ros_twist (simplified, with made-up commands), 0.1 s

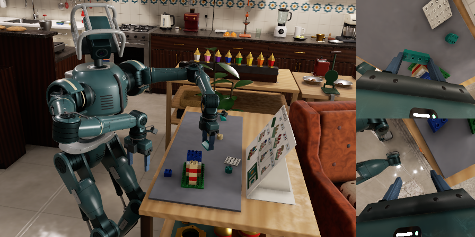R 354 -130 86, 0 0 -100, 100 0 0, 75. L 516 174 108, 0 0 -100, 78 -62 0, 62. Base. Camera 1108 -1067 811, -48 79 -39, 85 53 3

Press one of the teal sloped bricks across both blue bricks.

right_twist: {linear: {x: 0.000, y: 0.000, z: 0.000}, angular: {x: 0.00, y: 0.00, z: 0.00}}
right_gripper: {position: 0.075}
left_twist: {linear: {x: -0.005, y: -0.033, z: 0.048}, angular: {x: 0.00, y: 0.00, z: -0.71}}
left_gripper: {position: 0.052}
cmd_vel: {linear: {x: 0.000, y: 0.000}, angular: {z: 0.00}}
